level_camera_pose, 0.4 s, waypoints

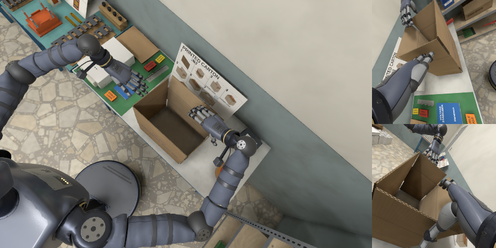R 168 800 215, -18 97 19, -66 -26 71, 96, tips 15 -37 106, 21 130 107, 4 130 108, -13 131 104, -30 124 85. L -173 827 404, -4 100 1, -93 -4 37, 29, tips 56 -104 74, 27 -143 97, 5 -153 102, -17 -145 97, -40 -123 85. Base. Camera 1969, 12 95 28, 99 -13 0
R542700304482597519434474571096t500500500i500500500m500500500r500500500l500500500 L457707351496600501407496537029t500500500i500500500m500500500r500500500l500500500 B500500500

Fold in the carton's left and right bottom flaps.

R538700310482597519435474571096t501500500l500501499 L463706346493600503407493537029t499500500r500501501l500501500
